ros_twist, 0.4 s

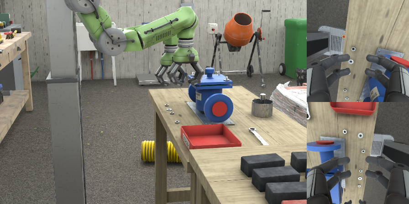R 344 -116 958, 1 0 -100, -100 -9 -1, 33, tips 18 -24 130, 18 24 131, -18 25 130, -18 -24 130. L 338 146 900, 1 0 -100, 98 18 1, 34, tips 18 25 131, 18 -25 131, -18 -25 131, -18 25 131. Base. Camera 1 -1634 1315, 14 95 -26, 99 -14 -1

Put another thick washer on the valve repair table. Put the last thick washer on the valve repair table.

right_twist: {linear: {x: 0.223, y: 0.056, z: 0.051}, angular: {x: 0.00, y: 0.00, z: 0.73}}
right_gripper: {position: 0.033}
right_thumb: {thumb_x: 0.000, thumb_y: 0.000, thumb_z: 0.000}
right_index: {index_x: 0.000, index_y: 0.000, index_z: 0.000}
right_middle: {middle_x: 0.000, middle_y: 0.000, middle_z: 0.000}
right_ring: {ring_x: 0.000, ring_y: 0.000, ring_z: 0.000}
left_twist: {linear: {x: 0.084, y: -0.088, z: 0.111}, angular: {x: 0.00, y: 0.01, z: 0.73}}
left_gripper: {position: 0.034}
left_thumb: {thumb_x: 0.000, thumb_y: 0.000, thumb_z: 0.000}
left_index: {index_x: 0.000, index_y: 0.000, index_z: 0.000}
left_middle: {middle_x: 0.000, middle_y: 0.000, middle_z: 0.000}
left_ring: {ring_x: 0.000, ring_y: 0.000, ring_z: 0.000}
cmd_vel: {linear: {x: 0.000, y: 0.000}, angular: {z: 0.000}}
